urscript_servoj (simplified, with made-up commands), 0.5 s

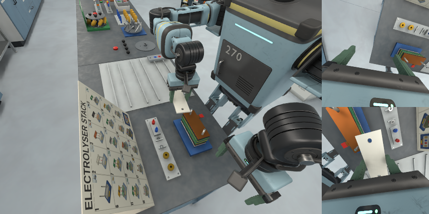R joints 99 13 -85 98 87 -94 12, 416 3 166, 0 0 -100, 95 -30 0, 55. L joints 120 57 -102 99 99 -91 34, 474 335 227, 0 0 -100, -13 -99 0, 110. Torso joints 495. Base. Camera 713 333 619, -35 -54 -76, -88 48 6
right: servoj([1.7351, 0.2310, -1.4908, 1.7024, 1.5136, -1.6408, 0.2045])
right: rq_move(126)
left: servoj([2.0961, 0.9906, -1.7840, 1.7232, 1.7337, -1.5851, 0.5852])
left: rq_move(0)
set_torso([0.495])
set_base([0.000, 0.000, 0.0000])

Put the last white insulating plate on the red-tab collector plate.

right: servoj([1.7248, -0.0223, -1.4942, 1.5486, 1.4923, -1.6378, 0.1393])
right: rq_move(133)
